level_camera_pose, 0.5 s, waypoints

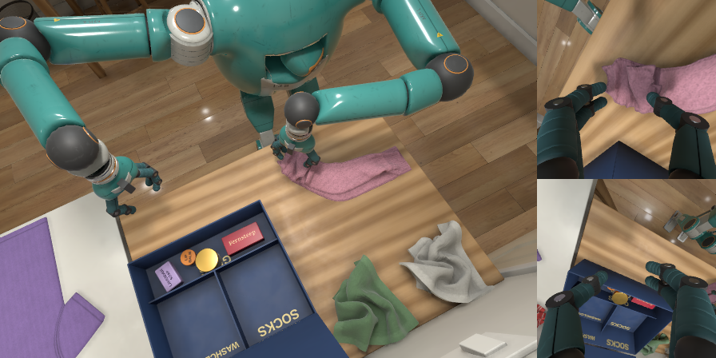R -349 662 244, 0 100 1, 57 -1 82, 52, tips 0 -35 145, 12 34 147, -12 34 147. L -6 802 392, -8 100 3, 88 9 -47, 55, tips 0 37 145, 12 -35 147, -12 -35 147. Base. Camera 852, -9 92 38, 100 9 0
R413666311500600501557499582052t500500500i500500500m500500500 L499701348492600503588509453055t500500500i500500500m500500500 B500500500

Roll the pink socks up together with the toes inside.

L498701348504600497588495453055i500499500
